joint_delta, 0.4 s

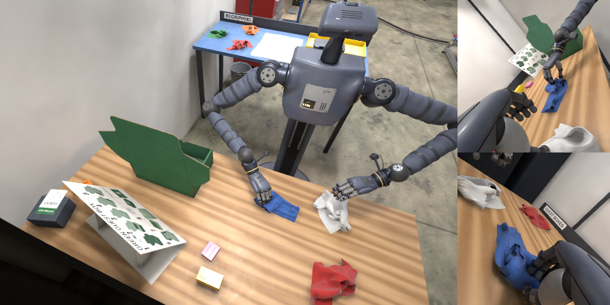R joints 20 52 -55 115 34 -25 13, 451 -107 22, 24 26 -94, 63 69 35, 17, tips 15 30 125, 21 64 126, 4 60 126, -12 62 122, -28 67 109. L joints 43 84 -78 126 138 -14 -81, 381 196 118, 20 -38 -91, -41 80 -42, 56, tips 15 -12 124, 21 -83 125, 4 -83 125, -13 -83 122, -28 -84 109. Torso joints 724. Base. Camera 1003 -134 962, -62 -18 -76, -30 95 2

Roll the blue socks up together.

R499493499490499513497483t500506499i500490500m500490499r500492500l500490500 L501499500499499499501501i500499500m500500500l500500500 B500500500
